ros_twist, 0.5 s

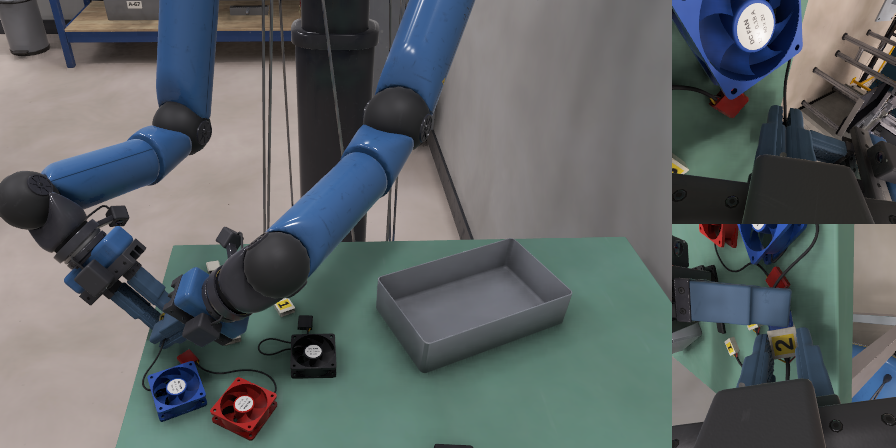R 506 -228 41, 19 70 -69, 13 -72 -69, 23. L 542 -214 35, -14 -72 -68, 7 -69 72, 5. Camera 1093 20 631, -80 -1 -60, -2 100 1

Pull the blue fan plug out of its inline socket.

right_twist: {linear: {x: -0.010, y: -0.002, z: 0.000}, angular: {x: -0.01, y: 0.03, z: 0.02}}
right_gripper: {position: 0.000}
left_twist: {linear: {x: 0.020, y: 0.003, z: 0.002}, angular: {x: 0.00, y: -0.02, z: 0.02}}
left_gripper: {position: 0.000}
